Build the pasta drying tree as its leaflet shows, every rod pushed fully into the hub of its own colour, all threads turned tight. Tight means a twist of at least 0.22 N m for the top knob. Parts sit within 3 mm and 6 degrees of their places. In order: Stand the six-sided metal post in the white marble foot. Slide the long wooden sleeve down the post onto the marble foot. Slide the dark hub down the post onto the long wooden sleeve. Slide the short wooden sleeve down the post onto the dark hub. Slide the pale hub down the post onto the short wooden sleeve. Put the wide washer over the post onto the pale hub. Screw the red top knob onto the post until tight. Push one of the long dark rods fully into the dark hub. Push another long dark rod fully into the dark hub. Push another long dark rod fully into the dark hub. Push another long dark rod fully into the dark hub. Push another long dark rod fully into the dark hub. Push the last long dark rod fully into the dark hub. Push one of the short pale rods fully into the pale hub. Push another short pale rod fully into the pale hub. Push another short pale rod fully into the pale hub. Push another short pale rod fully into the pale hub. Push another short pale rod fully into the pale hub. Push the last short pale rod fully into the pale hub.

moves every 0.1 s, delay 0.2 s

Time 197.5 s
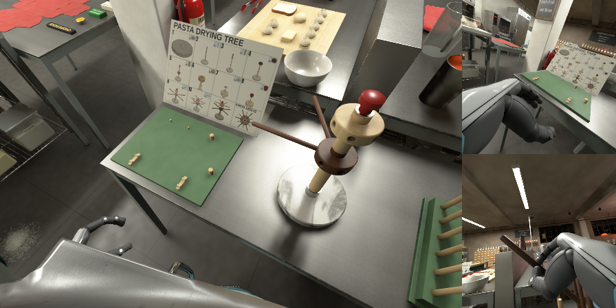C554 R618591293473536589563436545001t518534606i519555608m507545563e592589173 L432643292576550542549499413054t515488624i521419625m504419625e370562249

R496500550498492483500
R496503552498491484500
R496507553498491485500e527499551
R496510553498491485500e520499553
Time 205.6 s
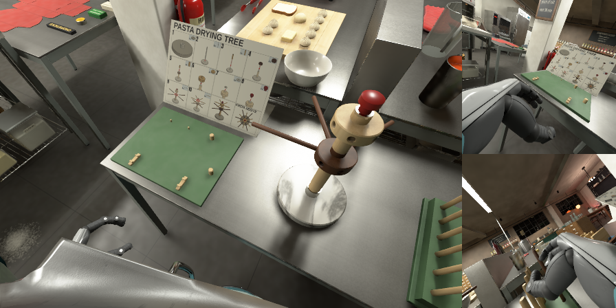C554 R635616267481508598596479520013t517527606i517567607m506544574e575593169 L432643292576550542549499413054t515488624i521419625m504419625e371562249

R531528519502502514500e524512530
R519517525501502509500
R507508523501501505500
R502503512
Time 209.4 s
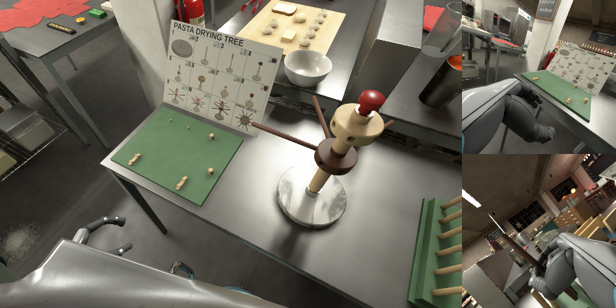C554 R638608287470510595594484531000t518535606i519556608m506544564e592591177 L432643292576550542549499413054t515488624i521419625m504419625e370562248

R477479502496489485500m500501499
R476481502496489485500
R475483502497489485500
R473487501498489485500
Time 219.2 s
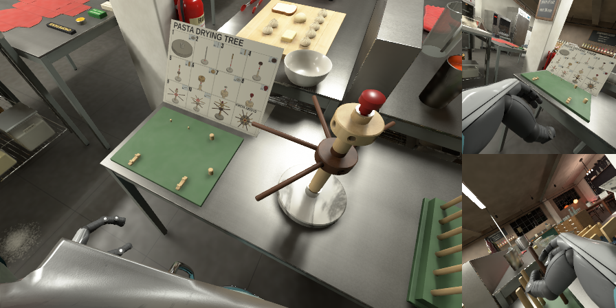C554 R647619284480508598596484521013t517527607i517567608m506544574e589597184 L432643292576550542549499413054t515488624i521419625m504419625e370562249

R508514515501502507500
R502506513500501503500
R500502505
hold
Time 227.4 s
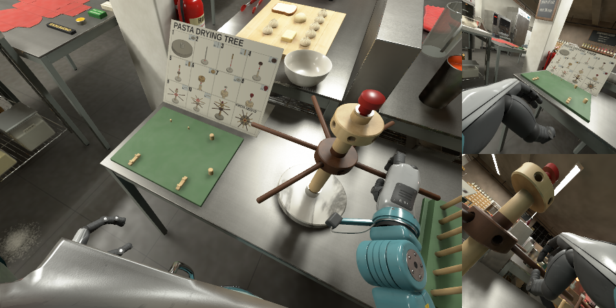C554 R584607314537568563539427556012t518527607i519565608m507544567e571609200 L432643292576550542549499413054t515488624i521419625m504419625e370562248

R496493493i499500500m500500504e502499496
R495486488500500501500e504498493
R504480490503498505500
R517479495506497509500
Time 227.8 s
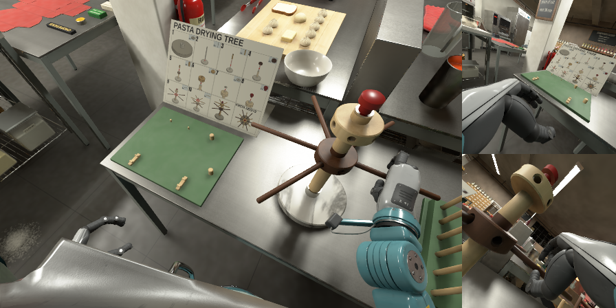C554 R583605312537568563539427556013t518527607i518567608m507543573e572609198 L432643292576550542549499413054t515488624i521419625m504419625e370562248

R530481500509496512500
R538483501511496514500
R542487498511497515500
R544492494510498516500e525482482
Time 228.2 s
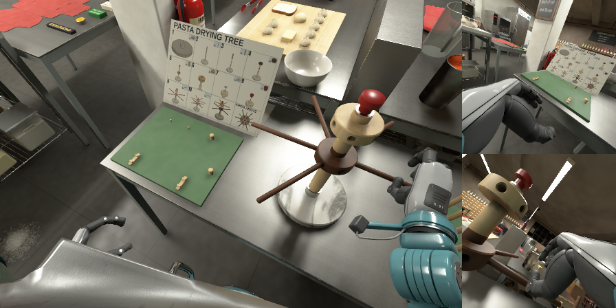C554 R591596311524566571547428551013t518527607i517567608m507544574e583605195 L432643292576550542549499413054t515488624i521419625m504419625e370562248

R546497489510499516500e518483479
R548501484509501516500e510485478
R548505481509502517500e504488480
R548507480508502517500e503489483
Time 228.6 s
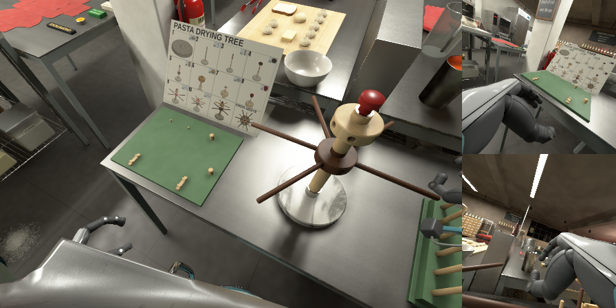C554 R610593308507558581563434542013t518527607i517567608m507544574e592597186 L432643292576550542549499413054t515488624i521419625m504419625e370562248

R547511479508503517500e503489485
R546513478508503517500e505489488
R545515477507503517500
R544517478507503518500
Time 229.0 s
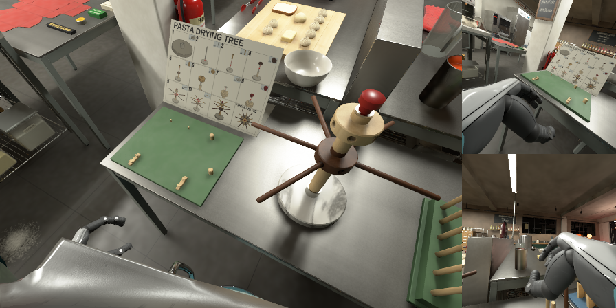C554 R630597299495548588579448533013t518527607i517567608m507544574e594592179 L432643292576550542549499413054t515488624i521419625m504419625e370562248

R543519479507502518500
R541521480507502517500
R538524482507502517500
R534526485508502517500
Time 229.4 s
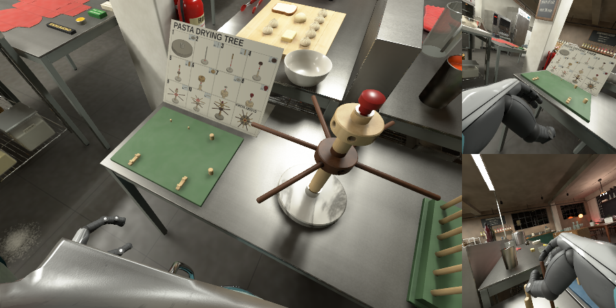C554 R649603290486536592591468526013t518527607i517567608m507544574e599586177 L432643292576550542549499413054t515488624i521419625m504419625e370562248

R527530492509502516500
R519534500510502515500
R507539512512502514500
R497540522513502511500
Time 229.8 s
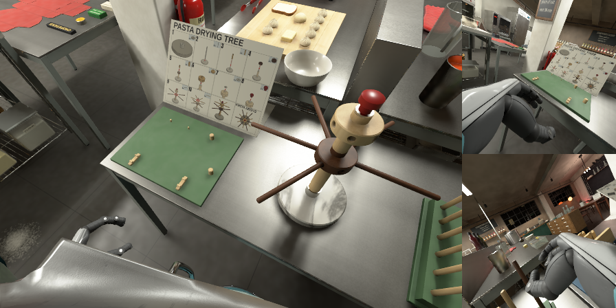C554 R662615285482519596597489521013t518527607i517567608m507544574e604587184 L432643292576550542549499413054t515488624i521419625m504419625e370562249

R491529530509501507500
R491516531504501503500
R495506519501501501500
R498502506
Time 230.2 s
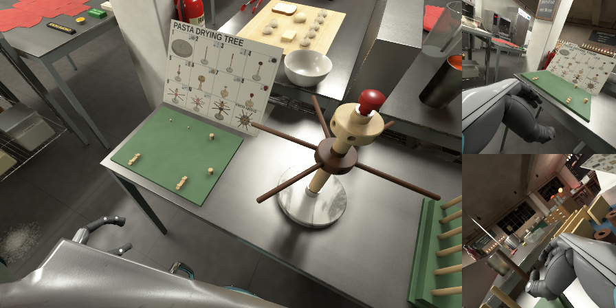C554 R661628295482500598598499518013t518527607i517567608m507544574e601597201 L432643292576550542549499413054t515488624i521419625m504419625e370562248

hold
hold
hold
R499500508
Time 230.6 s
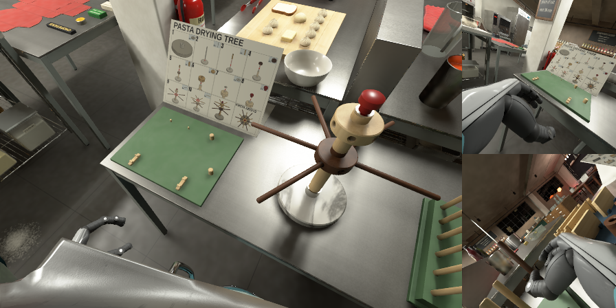C554 R660629298482500598598500518013t518527607i517567608m507544574e601597202 L432643292576550542549499413054t515488624i521419625m504419625e370562249

R498501517
R497501519
R497500515
R499500508
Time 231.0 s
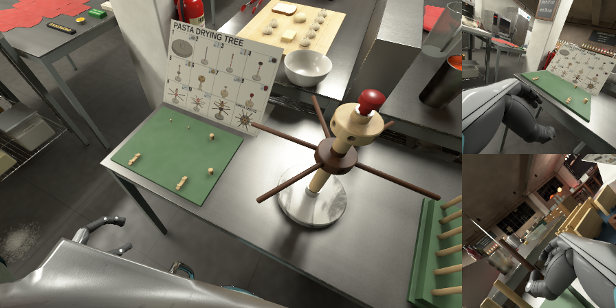C554 R659629303482500598598500518013t518527607i517567608m507544574e601598206 L432643292576550542549499413054t515488624i521419625m504419625e370562249

hold
R500500500
hold
Rt500503500i500497500
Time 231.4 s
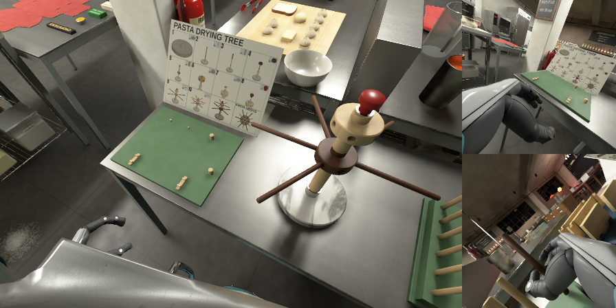C554 R659629306482500598598500518013t518527607i517567608m507544574e601598208 L432643292576550542549499413054t515488624i521419625m504419625e370562248

Rt500505500i501495500
Ri501495500
Rt500503500i501495500
Ri500495500
Rt500502500i500495500
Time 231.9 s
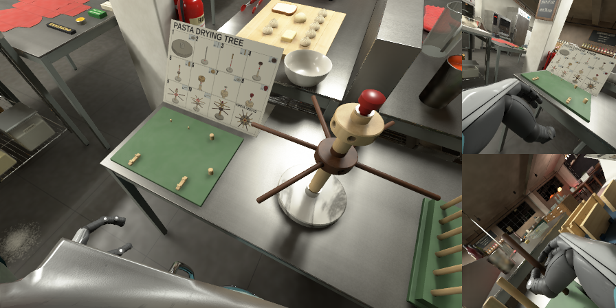C554 R659629306482500598598500518006t518531607i518561608m507544574e601598208 L432643292576550542549499413054t515488624i521419625m504419625e370562248

Rt500503500i500495500
Rt500503500i501495500
Rt500500499i500498499
Rt501503497i501496497m500500498
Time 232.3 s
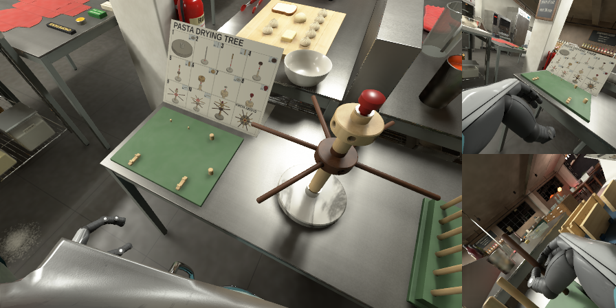C554 R659629306482500598598500518001t518533607i518557609m507544574e601598208 L432643292576550542549499413054t515488624i521419625m504419625e370562248

Rt501507495i501494495m500500497
Rm500500497
R500498500t500508497i501493497m500500497
R500490500m500500497
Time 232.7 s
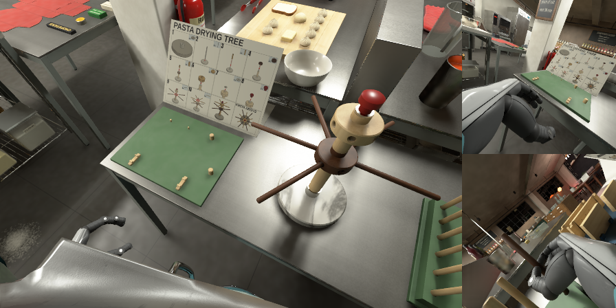C554 R659629306482500598598500518000t518534605i519556607m507544571e601598208 L432643292576550542549499413054t515488624i521419625m504419625e370562248

R500480500m500500497
R499473501t501507497i502492496m500500497
R497470503501499499500
R492466510502495494500m500500497
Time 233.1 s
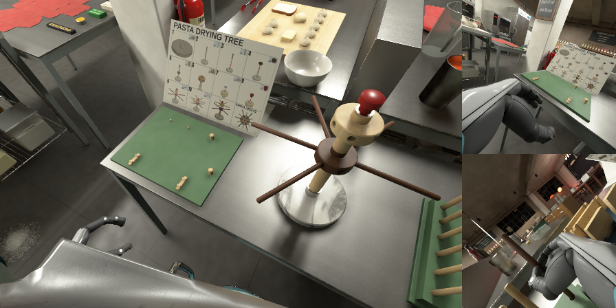C554 R658622306482500598598500518000t518535606i519556608m507544567e601597203 L432643292576550542549499413054t515488624i521419625m504419625e370562249

R486462517504491488500
R482461519504489486500m500500497
R480462519504488485500e512491504
R478463517505488485500e512491505
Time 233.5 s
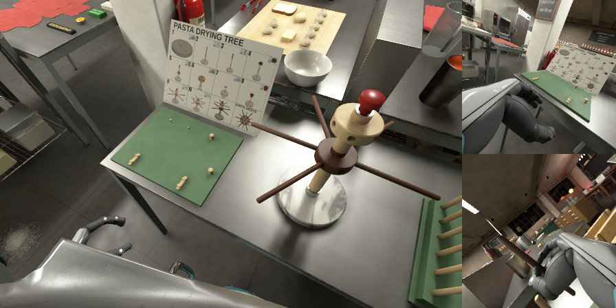C554 R653606312472500596595485528000t518535606i520555608m507544564e605594202 L432643292576550542549499413054t515488624i521419625m504419625e370562248

R476466514505488486500m500501499e513489504
R474469510504488486500e513487502
R472471507504488486500e512488500
R470474504505487486500e510489499
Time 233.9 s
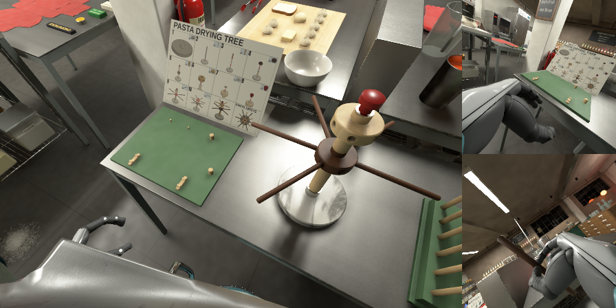C554 R642591318456501590583463542000t518535606i520555608m507545563e610589204 L432643292576550542549499413054t515488624i521419625m504419625e370562248

R468477501505487487500
R466479498504487487500
R465483495504487487500
R464485492504487487500
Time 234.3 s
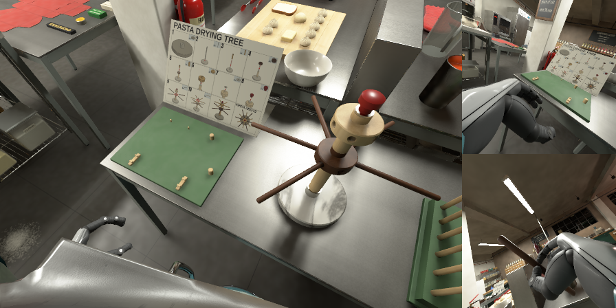C554 R627581318440507580565445553000t518535606i520555608m507545563e615585203 L432643292576550542549499413054t515488624i521419625m504419625e370562248

R463488490504486487500
R462490488504486487500
R462492486505486487500
R462495484504486487500
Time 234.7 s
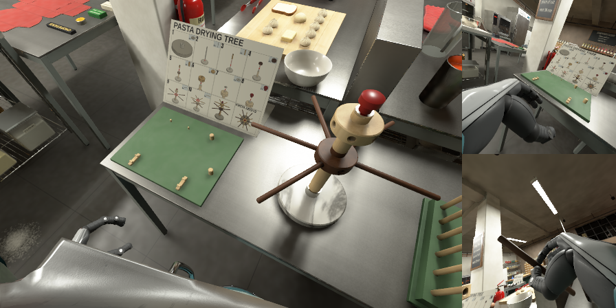C554 R611576314428515568541431560000t518535606i520555608m507545563e618580200 L432643292576550542549499413054t515488624i521419625m504419625e370562248

R461498483504486487500
R462500482504486487500
R463502481504486488500
R464505480503486488500e504492496
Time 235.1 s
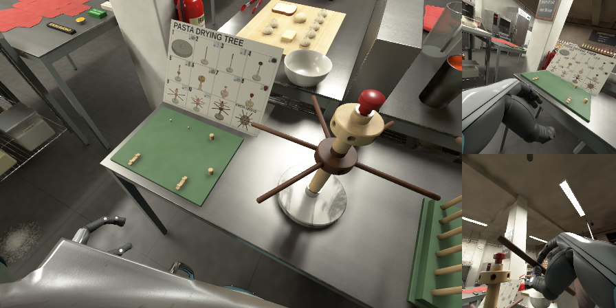C554 R594575306420526554514422560000t518535606i520555608m507545563e620575198 L432643292576550542549499413054t515488624i521419625m504419625e370562248

R464506480503486487500e504492498
R466508480504486487500t502507497i500492495
R468510480504486487500
R470512481503487487500
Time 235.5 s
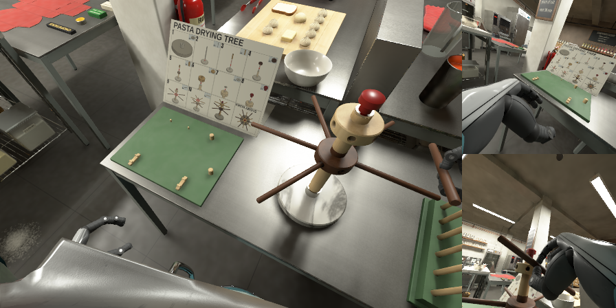C554 R578578297417540539487418556000t518535606i519555608m507545563e622572197 L432643292576550542549499413054t515488624i521419625m504419625e370562248

R472512482503487487500
R475514483504486487500
R478516484504486487500
R480517485503486487500
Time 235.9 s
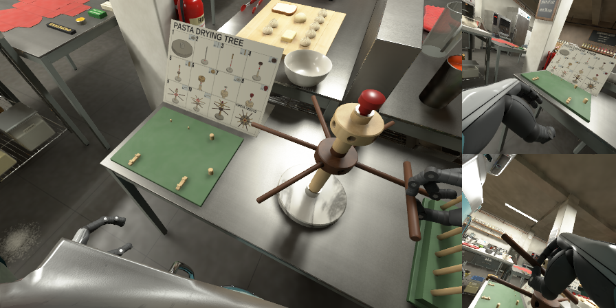C554 R566584288420554525461421547001t519534606i519555608m507545563e624568199 L432643292576550542549499413054t515488624i521419625m504419625e370562249

R483518487503486488500
R487519490504486488500
R491520492504486487500
R495520494504486487500
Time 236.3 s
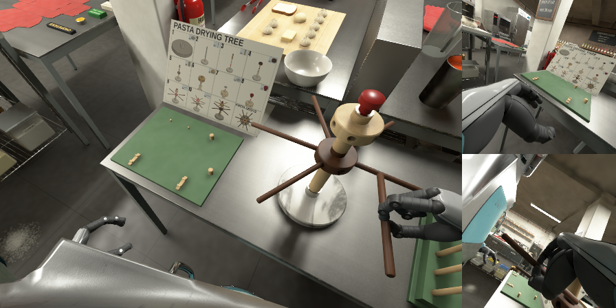C554 R559593282427567512439428532001t519534606i519555608m507545563e625568204 L432643292576550542549499413054t515488624i521419625m504419625e370562248

R497520496504486488500
R499521498504487488500
R501520500504487488500
R502516507503490491500
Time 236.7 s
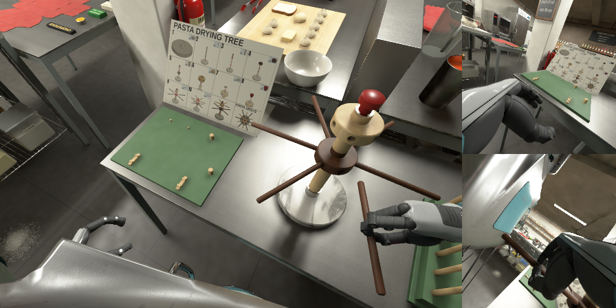C554 R557602280439579503422439513001t519534606i519555608m507545563e625572211 L432643292576550542549499413054t515488624i521419625m504419625e370562248

R501510513501493494500
R500505511
hold
hold
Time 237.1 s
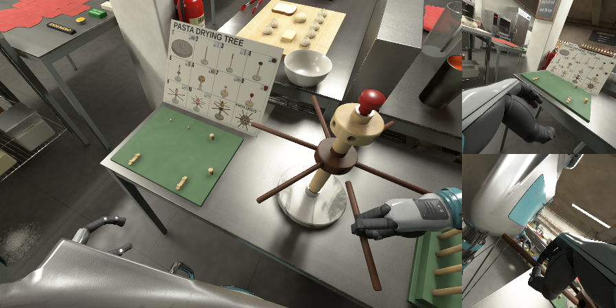C554 R558607283447585499415447502001t519534606i519555608m507545563e623576219 L432643292576550542549499413054t515488624i521419625m504419625e370562248

hold
R500499503501498500500
R500498506501496500500
R500498507501495500500
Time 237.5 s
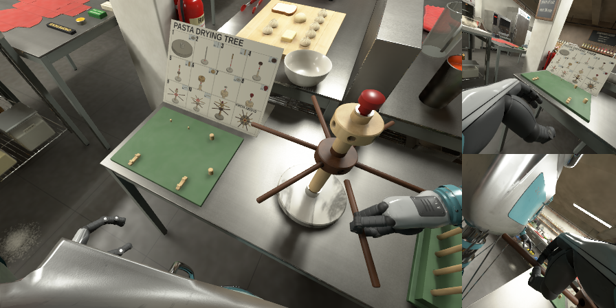C554 R558607284447585499415447501001t519534606i519555608m507545563e622576220 L432643292576550542549499413054t515488624i521419625m504419625e370562249

R501498508501496500500
R500499511
R500500513
R500499514
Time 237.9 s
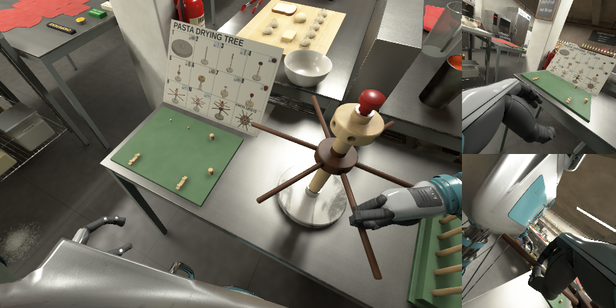C554 R558607288447585497415447496001t519534606i519555608m507545563e621578226 L432643292576550542549499413054t515488624i521419625m504419625e370562249

R500499514
R500500513
R500500512
hold
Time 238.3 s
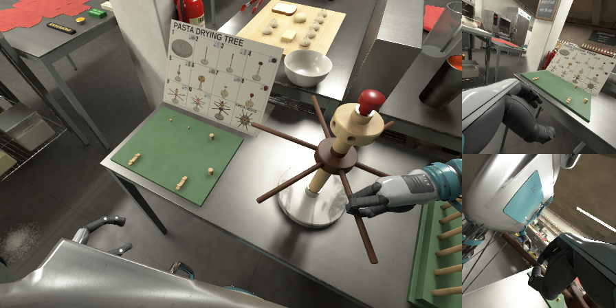C554 R558606294447585497415447496001t519534606i519555608m507545563e619579231 L432643292576550542549499413054t515488624i521419625m504419625e370562248

R500500502
hold
hold
Rt500505498i501494496
Rt500502499i501497498
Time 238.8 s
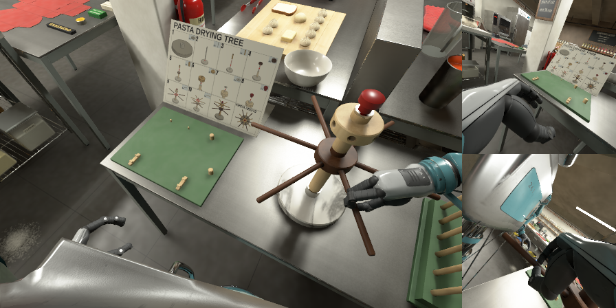C554 R558606295447585497415447496001t519534606i519555608m507545563e618580233 L432643292576550542549499413054t515488624i521419625m504419625e370562249

Rt500499500i500501500
Rt500499500i500501500
Rt500498500i499502500
Rt500497500i499503500
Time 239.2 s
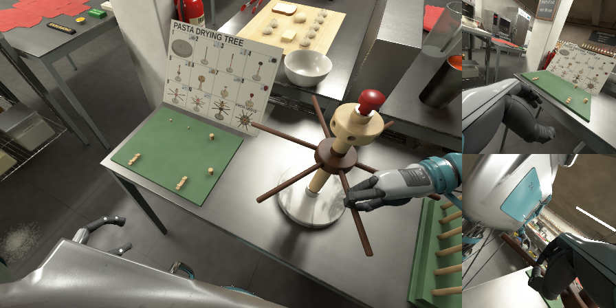C554 R558606295447585497415447496002t519533606i519556608m507545563e618580233 L432643292576550542549499413054t515488624i521419625m504419625e370562248

Rt499493501i499509500m500499505
Ri499509500m500498507
Rt499497500m500498507
Rm500500506
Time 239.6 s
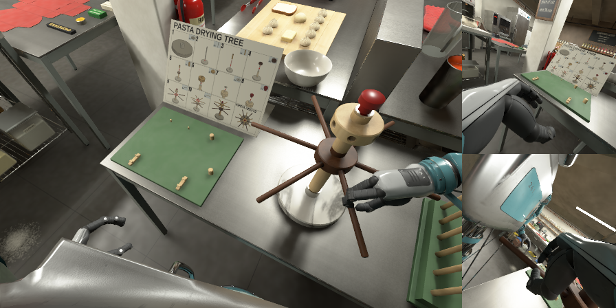C554 R558606295447585497415447496011t518527607i518564608m507543567e618580233 L432643292576550542549499413054t515488624i521419625m504419625e370562248

R501499500m500501505
R505492500
R510484501
R512479502499503503500
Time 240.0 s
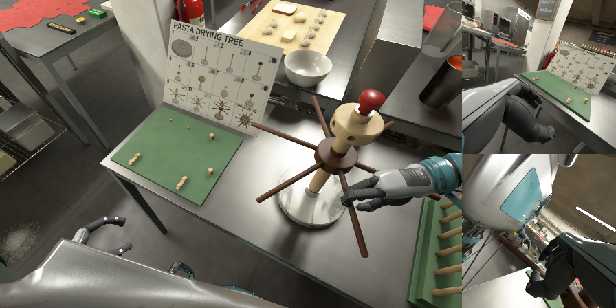C554 R559605295447585497415447496013t518527607i517567608m507543574e618579233 L432643292576550542549499413054t515488624i521419625m504419625e370562248

R511478504497506508500
R508481504496509511500
R506484504495511513500
R505486503495512514500e499506484
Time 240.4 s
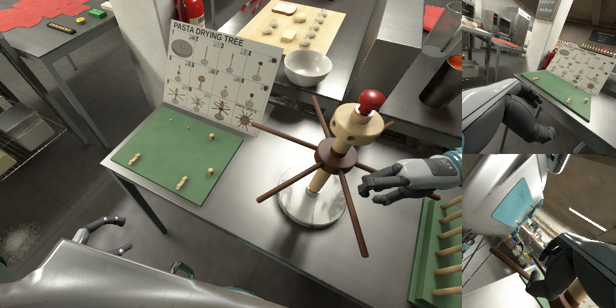C554 R563596297439579499421439505013t518527607i517567608m507544574e621577230 L432643292576550542549499413054t515488624i521419625m504419625e370562248

R506487503495512514500
R507488502495512513500
R508488500495512513500
R510489498495512514500
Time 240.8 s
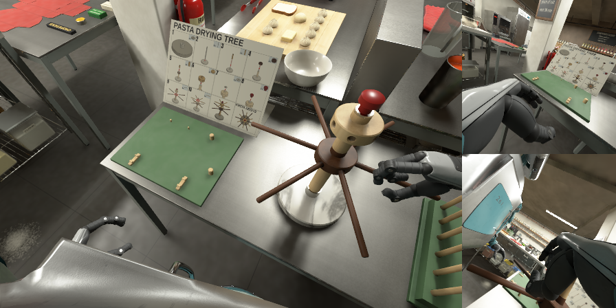C554 R566590298425566505437426523013t518527607i517567608m507544574e621578223 L432643292576550542549499413054t515488624i521419625m504419625e370562248

R512491496495513514500
R514492493494513513500
R516493490494512513500
R519495488494512513500
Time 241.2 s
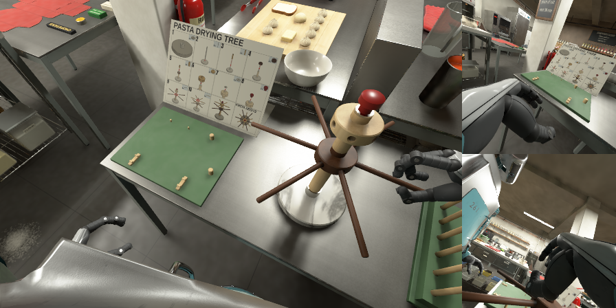C554 R570585297415550516459418539013t518527607i517567608m507544574e621578212 L432643292576550542549499413054t515488624i521419625m504419625e370562248

R522497486493512513500
R524499483493511512500e496495468
R525501480493511512500
R528504478492511513500
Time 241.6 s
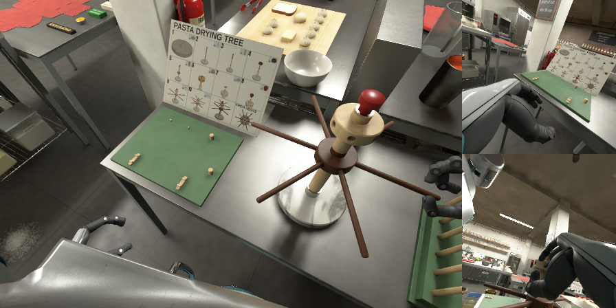C554 R580583291411536527483417553013t518527607i517567608m507544574e620575199 L432643292576550542549499413054t515488624i521419625m504419625e370562248

R530506476492511513500
R532509473492511513500
R533512471491510513500
R533516470491510513500
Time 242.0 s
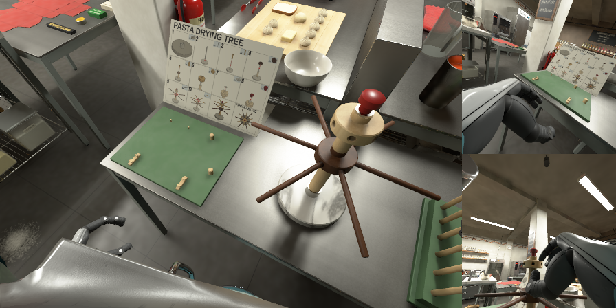C554 R593584281411523539508423563013t518527607i517567608m507544574e617572185 L432643292576550542549499413054t515488624i521419625m504419625e370562249

R532519470491510513500
R531523470491510513500
R530526471491510513500
R527528473491509513500
